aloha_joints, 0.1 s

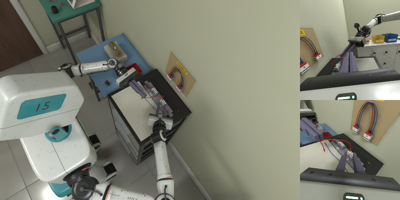R joints 94 50 -107 111 -133 21 46, 579 -59 75, 61 62 -50, 71 -70 0, 24. L joints 37 39 -34 98 -61 52 -62, 510 35 133, 18 -98 -11, -98 -18 0, 3. Torso joints 324. Base. Camera 191 -350 1128, 30 31 -90, 83 -56 8
[0.644, 0.689, -0.587, 1.714, -1.056, 0.908, -1.080, 0.02, 1.639, 0.865, -1.870, 1.936, -2.317, 0.372, 0.808, 0.19, 0.324, 0.000, 0.000, 0.000]

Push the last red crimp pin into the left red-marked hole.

[0.643, 0.690, -0.587, 1.716, -1.057, 0.907, -1.080, 0.05, 1.623, 0.878, -1.850, 1.965, -2.341, 0.394, 0.824, 0.19, 0.324, 0.000, 0.000, 0.000]
